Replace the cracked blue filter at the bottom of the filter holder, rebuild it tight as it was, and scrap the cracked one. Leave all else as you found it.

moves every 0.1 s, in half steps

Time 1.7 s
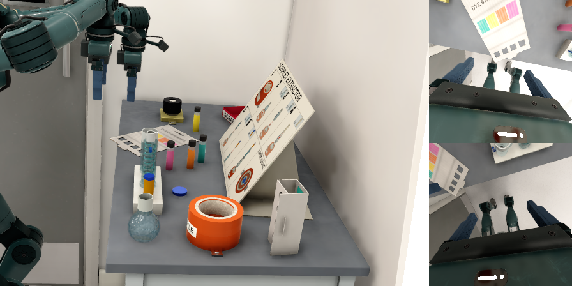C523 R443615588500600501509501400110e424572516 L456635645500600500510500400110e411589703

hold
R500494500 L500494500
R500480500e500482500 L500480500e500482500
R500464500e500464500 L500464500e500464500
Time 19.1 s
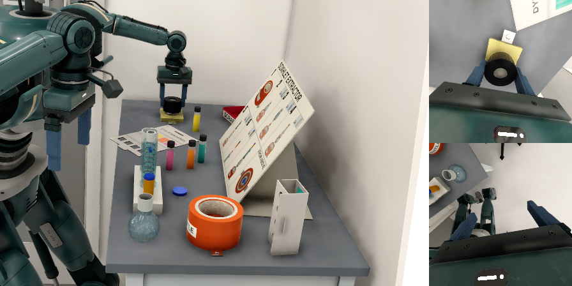C523 R451609481500600500481500402110e403582430 L482662702500600501404500472059e409593696

L500498500498392500500
L500498500498390500500e498506500
L500498500498390500500
L500498500498392500500e496506499
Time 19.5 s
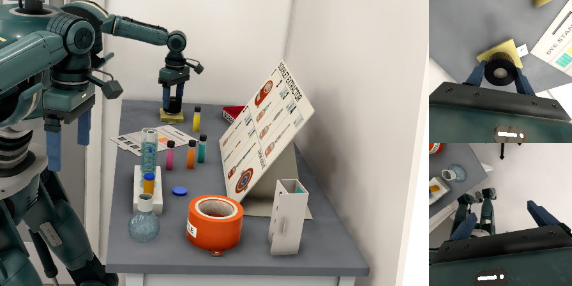C523 R451610481500600500481500402110e403582430 L482662702500600501455501411059e409594696

L500498500498392500500
L500498500498392500500e496506499
L500498500498392500500
L500498500498390500500e496506499
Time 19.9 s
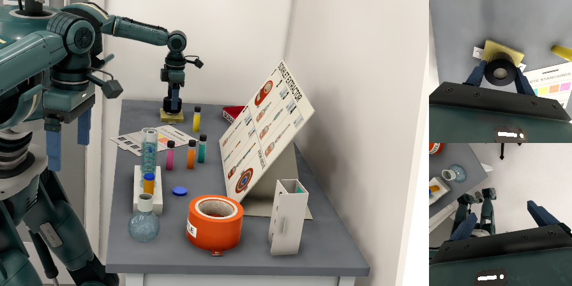C523 R451610481500600500481500402110e403583430 L482662702500600501534501406059e409594696

L500498500498390500500
L500496500498390500500e498510498
L500496500498392500500
L500496502498392498500
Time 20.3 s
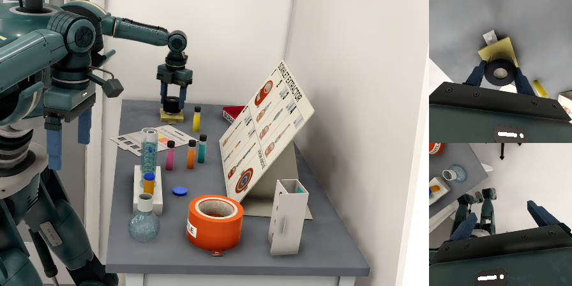C523 R451609481500600500481500402110e402581430 L482662702499600501592501461059e409595695

L500496502498390498500e494506499
L500496502498390498500
L500496502498392498500e496512497
L500496502498390498500
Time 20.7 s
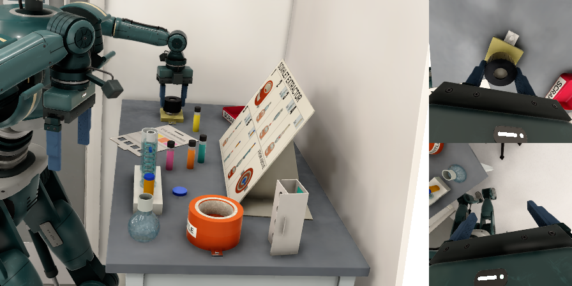C523 R451610481500600500481500402110e403582430 L482661702499600500591500541059e409597695

L500496502500392500500
L500496502500394500500e496506499
L500496502500416500500
L498496502500440500500
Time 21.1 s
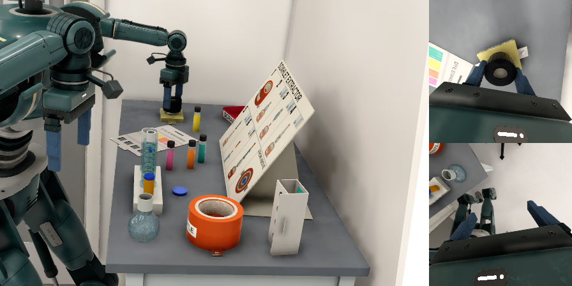C523 R451610481500600500481500402110e403582430 L482661702500600500540500592059e409598695

L498496502500468500500
hold
hold
L500500500500500500500
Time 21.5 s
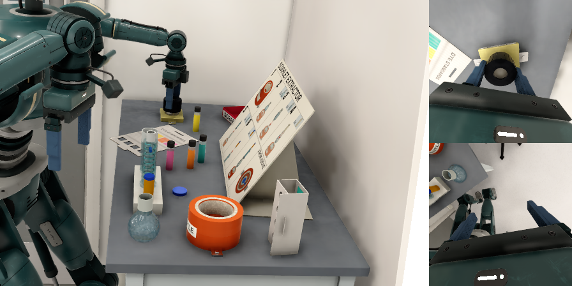C523 R451610481500600500481500402110e403582430 L482661702500600500526500596059e409597695

hold
hold
hold
L498498502500522500510
L498496502500548500508
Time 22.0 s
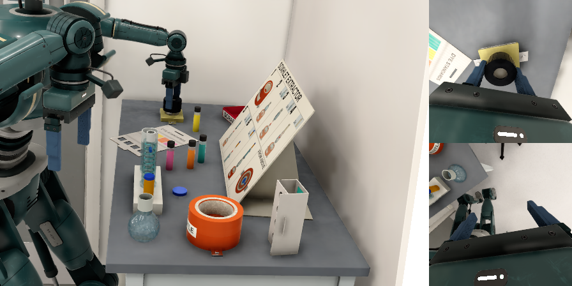C523 R451610481500600500481500402110e403582430 L482661702500600500532500595059e409597695

L498496502500576500500
L498496502500596500500e498500500
L498496502500608498500
L500500500500608498500
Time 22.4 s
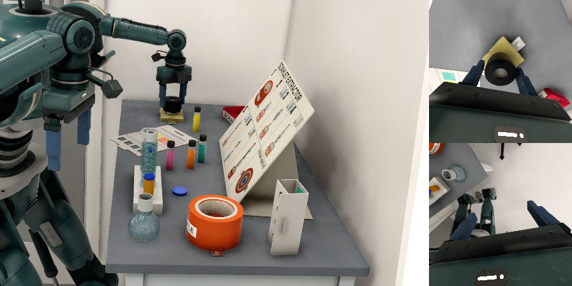C523 R451610481500600500481500402110e403582430 L482661703500600500584500554067e408596695

L500502500500608500500e504498501
L500500500500610500500
L500500500500610500500
L500502500502608500500e504500501
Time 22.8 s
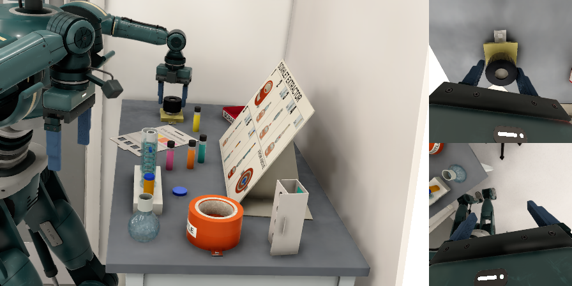C523 R451610481500600500481500402110e402582430 L482661703500600500597500475067e409595695

L500500500500608498500
L500500500500608500500
L500500500500610500500e504496501
L502500498500610500500
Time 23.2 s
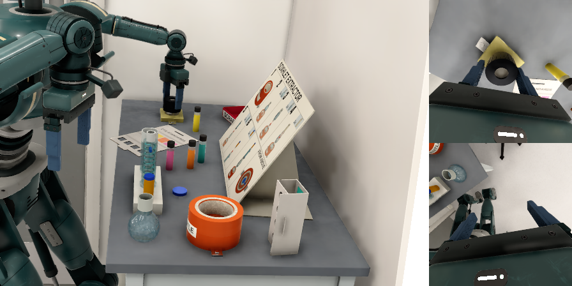C523 R451610481500600500481500402110e402582430 L482661703500600500548500412067e409594695

L500500500500608498500
L498502500500608498500e500500500
L500500500500610500500
L500500500502610500500
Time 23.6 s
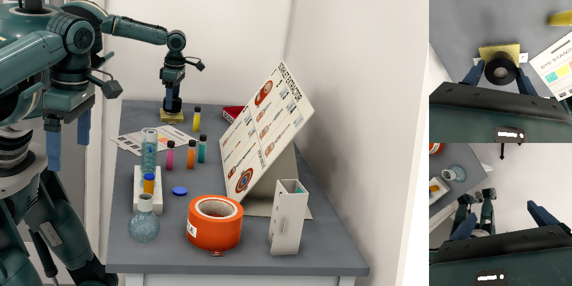C523 R451610481500600500481500402110e402582430 L482661703500600500469500405067e409594695

L500500500502608498500e500498500
L500500500500610498500
L500500500500608500500
L500500500500610500500e502498500
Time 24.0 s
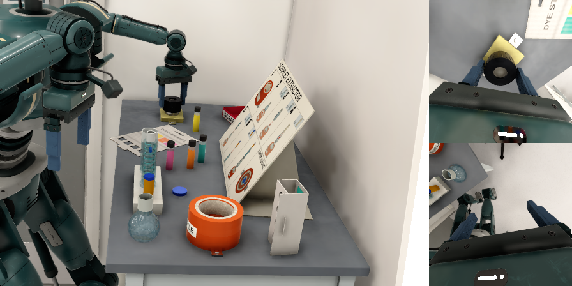C523 R451610481500600500481500402110e403582430 L482661703500600500409500458067e409592696

L500500500500608500500
L500500500500608500500e500500500
L500500500500608498500
L500502500500608498500
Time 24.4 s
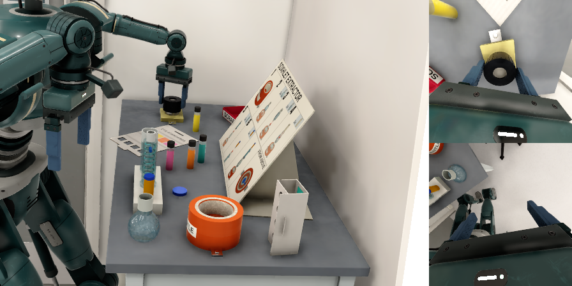C523 R451610481500600500481500402110e403582430 L482661703500600500407500538067e409592696

L500500500502608500500e500500500
L502500500502606500500
L502500500500586500500
L500500500500556500488
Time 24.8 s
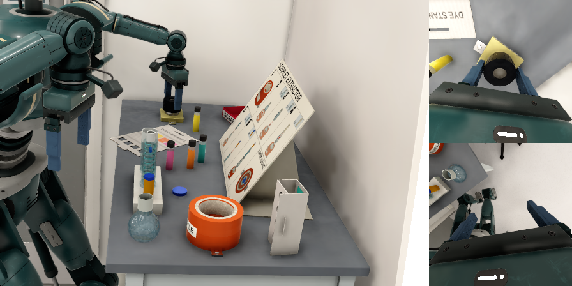C523 R451610481500600500481500402110e403582430 L482661703500600500457499590067e410591696

L500500500500510500500
L500500500500466500500e494504499
L498500502500428500500
L498500502500402500500e494504499
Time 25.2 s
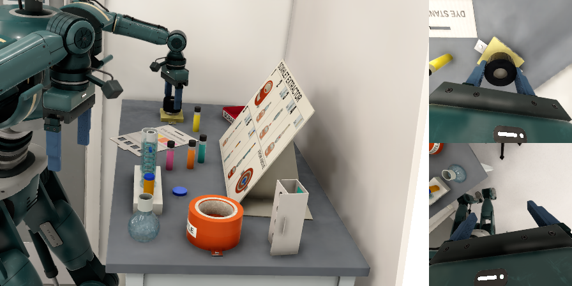C523 R451610481500600500481500402110e403582430 L482661702500600500442500582059e410592696

L498498502500390500494
Re500500498 L498498502500390500500e498506500
L498498502500390500500
L498498502498390500500
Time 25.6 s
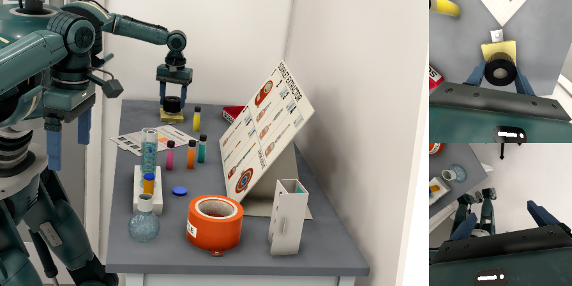C523 R451610481500600500481500402110e403582430 L482661702500600501401500514058e409592696

L498498502498390500500e496506499
Re498496502 L498498502500390500500
L498498502498390500500e496504499
L498498502498390500500
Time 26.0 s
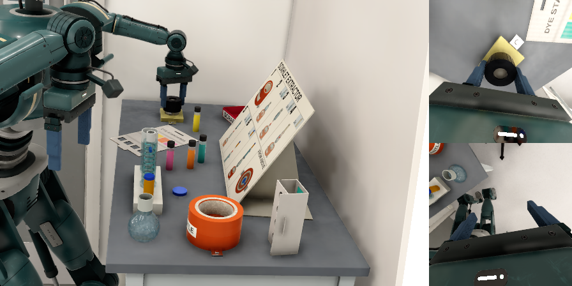C523 R451610481500600500481500402110e403582430 L482661702500600500422501437058e409592696

L498496502500388502500e496506499
L498496502498388502500
L498496502498392502500e496506499
L498496502498392502500
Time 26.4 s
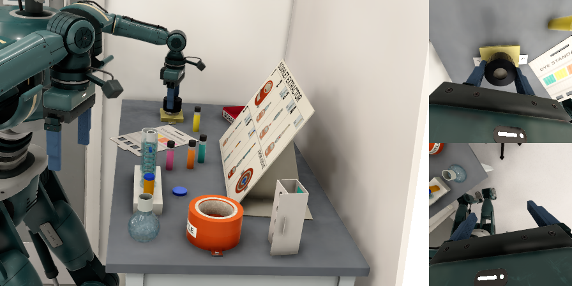C523 R451610481500600500481500402110e403583430 L482661702500600501493501400058e409593696

L498496502498390502500e498506498
L498496502498390500500
L498496502498388500500e498502500
L498496502498390500500
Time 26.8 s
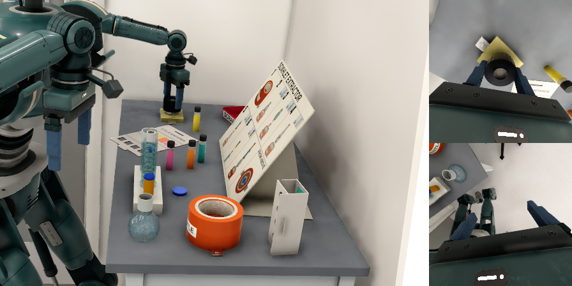C523 R451610481500600500481500402110e402582430 L482661702500600501568501427058e409594695

L498494502498390500500e496508499
L498494502498388500500
L498494502498388500500e498510498
L498494502498388500500
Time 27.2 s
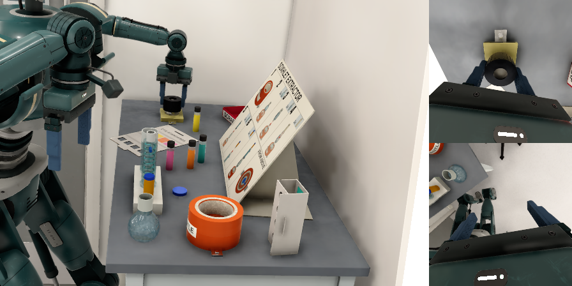C523 R451609481500600500481500402110e403582430 L482661702500600501600500500058e409595695

L498494502498390500500
L498494502498392500500e496508499
L498494502498390500500
L498494502500392500500e494506499
